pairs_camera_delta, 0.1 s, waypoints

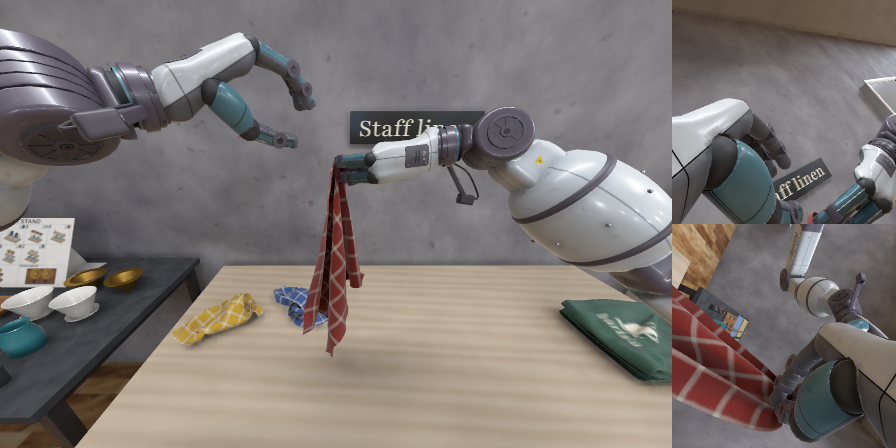R 28 -114 466, -65 -12 75, -75 25 -62, 0, tips 20 57 150, 34 66 153, 6 68 153. L -64 -162 346, 65 21 73, -36 93 4, 40, tips 22 -28 153, 30 -89 154, 6 -89 154. Base. Head 0 23. Camera 1481, 0 -92 -39

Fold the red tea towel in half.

R: position x=+3 y=-6 z=+2 rotation rx=-11.7 ry=+6.5 rz=-6.2 thumb thumb_x=+6 thumb_y=+28 thumb_z=-14 index index_x=-5 index_y=-19 index_z=-10 middle middle_x=+1 middle_y=-9 middle_z=-5 | L: position x=-36 y=+16 z=-15 rotation rx=+0.0 ry=+0.7 rz=+0.3 grip=+1 thumb thumb_x=+0 thumb_y=+0 thumb_z=+0 index index_x=+0 index_y=+0 index_z=+0 middle middle_x=+0 middle_y=+0 middle_z=+0 | base forward=+0 left=-1 turn_left=+0.0 | head pan=+0.0 tilt=+0.2
